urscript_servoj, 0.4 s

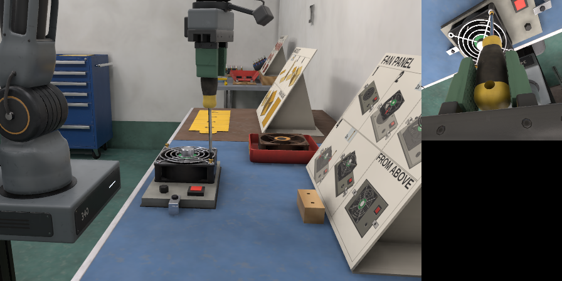R joints 7 3 99 0 79 9, 443 -49 236, -1 1 -100, -28 -96 0, 31. Torso joints 398. Base. Camera 503 -768 288, -8 97 -25, 100 9 1
servoj([0.1284, 0.0452, 1.7215, 0.0046, 1.3823, 0.1552])
rq_move(170)
set_torso([0.398])
set_base([0.000, 0.000, 0.0000])

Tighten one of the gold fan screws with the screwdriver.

servoj([0.1292, 0.0479, 1.7237, 0.0061, 1.3798, 0.2916])
rq_move(196)
set_base([0.000, 0.000, 0.0001])
